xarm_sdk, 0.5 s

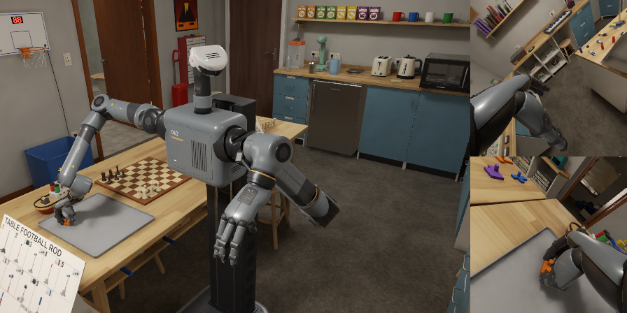R 379 -522 20, 1 0 -100, 33 -94 1, 24, tips 16 24 123, 25 65 125, 6 65 124, -13 40 61. L 418 440 404, 0 0 -100, -100 0 0, 96, tips 17 13 122, 29 -106 123, 6 -107 125, -18 -107 121. Base. Camera 938 838 914, -72 -56 -42, -62 79 0
right.set_servo_cartesian([378.7, -521.5, 20.4, 179.6, -0.3, 19.1])
right.set_gripper_position(215)
right.move_thumb(16.1, 24.5, 123.0)
right.move_index(25.2, 65.4, 124.7)
right.move_middle(5.6, 65.2, 123.7)
right.move_ring(-13.2, 40.3, 60.6)
left.set_servo_cartesian([418.0, 439.8, 404.0, 180.0, 0.0, -90.0])
left.set_gripper_position(850)
left.move_thumb(16.9, 12.6, 122.0)
left.move_index(29.1, -106.0, 123.5)
left.move_middle(5.6, -106.9, 124.6)
left.move_ring(-18.0, -107.0, 121.0)
base.move(0.0, 0.0, 0.0)

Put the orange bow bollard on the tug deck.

right.set_servo_cartesian([378.6, -521.6, 46.3, 179.6, -0.3, 19.1])
right.set_gripper_position(86)
right.move_thumb(17.5, 36.4, 120.4)
right.move_index(24.2, 57.8, 122.8)
right.move_middle(5.6, 61.4, 122.4)
right.move_ring(-13.2, 41.3, 57.6)
